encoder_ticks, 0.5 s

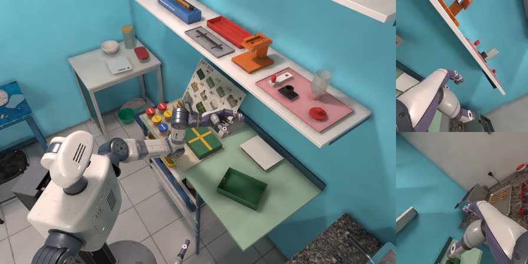R joints 9 16 -14 141 12 -49 98, 501 -83 269, 50 87 3, 86 -50 8, 96, tips 15 -12 123, 21 106 124, 4 106 125, -13 107 122, -28 104 102. L joints 41 40 12 131 26 -86 111, 543 366 446, 90 -44 -2, -44 -90 3, 79, tips 15 1 124, 24 -91 125, 6 -95 125, -10 -40 66, -21 -39 59. Torso joints 730. Camera 562 -422 1248, -14 66 -74, 98 22 1
2146,2233,1887,3653,2183,1491,3166,96,15,-12,123,21,106,124,4,106,125,-13,107,122,-28,104,102,2511,2506,2180,3544,2339,1070,3306,79,15,1,124,24,-91,125,6,-95,125,-10,-40,66,-21,-39,59,730

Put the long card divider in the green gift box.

2146,2232,1886,3653,2182,1491,3166,96,15,-12,123,21,106,124,4,106,125,-13,107,122,-28,104,102,2278,2544,2499,3533,2585,1077,3071,36,15,-21,124,24,-68,125,6,-72,125,-10,-40,66,-21,-39,59,730
